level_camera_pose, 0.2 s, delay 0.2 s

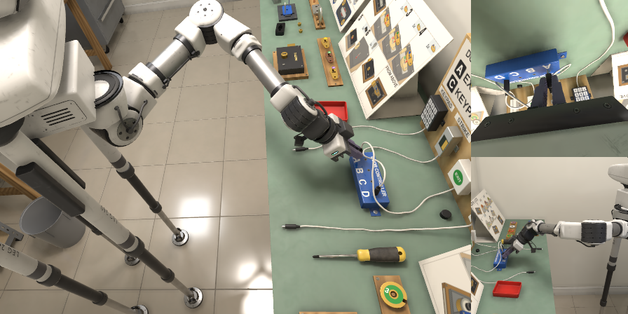R 236 667 487, 70 71 -2, 3 0 100, 10. Base. Camera 737, -11 79 60, 99 14 0
R559667372570571498503500600010 B500500500

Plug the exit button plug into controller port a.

R564668372570571498503500600000
